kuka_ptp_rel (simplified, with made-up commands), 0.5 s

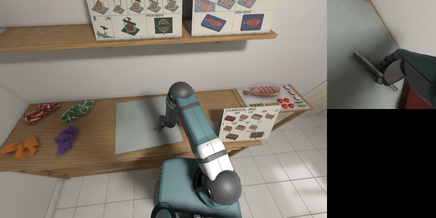R joints -28 68 108 -34 -8, 500 243 26, 5 -7 -100, 83 56 0, 23, tips 15 28 125, 22 66 126, 4 66 126. Torso joints 852. Base. Head 7 55. Camera 12 182 953, 57 7 -82, 12 -99 0

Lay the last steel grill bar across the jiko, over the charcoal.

PTP_REL {A1 0.00, A2 0.05, A3 -0.05, A4 0.06, A5 0.00}
GRIP(6.7)
SET_thumb({thumb_x -0.6, thumb_y 8.8, thumb_z 0.1})
SET_index({index_x -0.4, index_y -9.4, index_z -0.3})
SET_middle({middle_x 0.0, middle_y -8.8, middle_z -0.3})
